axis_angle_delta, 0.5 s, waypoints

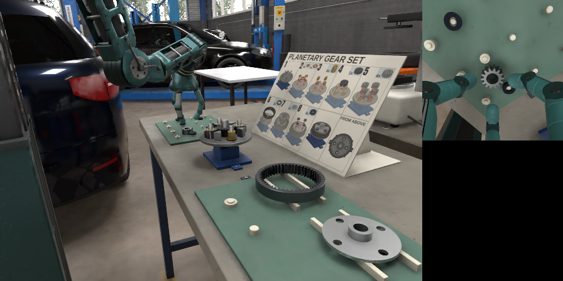R 388 217 63, 0 0 -100, 22 -97 0, 47, tips 0 -32 153, 28 16 152, -28 16 153. Base. Camera -18 -715 318, 45 83 -32, 87 -49 -5

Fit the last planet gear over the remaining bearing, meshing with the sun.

position: 0.0 -0.1 -4.1; rotation: 0.06 0.08 1.00 0.5; gripper: 4.7; thumb: 0.0 0.0 0.0; index: 0.0 0.0 0.0; middle: -0.1 0.0 0.0
base: 0.0 0.0 0.0
